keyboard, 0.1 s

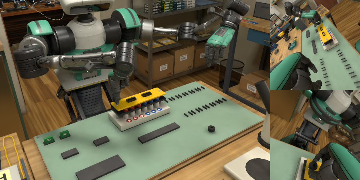R -78 475 796, 0 100 0, -28 0 96, 8, tips 16 31 124, 15 64 125, 6 45 63, -10 43 56, -22 42 51. L 290 412 950, 1 100 0, 75 -1 66, 11, tips 15 -29 124, 16 -65 126, 6 -43 74, -10 -40 66, -22 -39 60. Base. Camera 1475, -1 49 87, 100 3 0

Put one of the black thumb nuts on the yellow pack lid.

R> d1 f2 x8
